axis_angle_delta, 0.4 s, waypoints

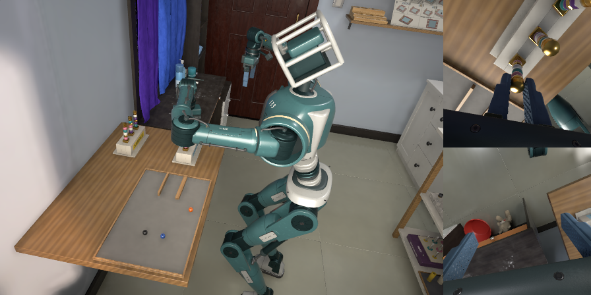R 302 -291 300, 0 0 -100, 0 100 0, 110. L 458 62 151, -1 0 -100, -82 -57 0, 18. Base. Camera -13 1121 883, 23 -79 -57, -94 -34 10

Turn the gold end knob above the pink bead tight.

right position: 0.0 0.0 -0.1; rotation: -0.66 -0.75 0.03 0.3
left position: 0.0 0.0 0.0; rotation: 0.01 0.45 0.89 0.6; gripper: 3.3
base: 0.0 0.0 0.0
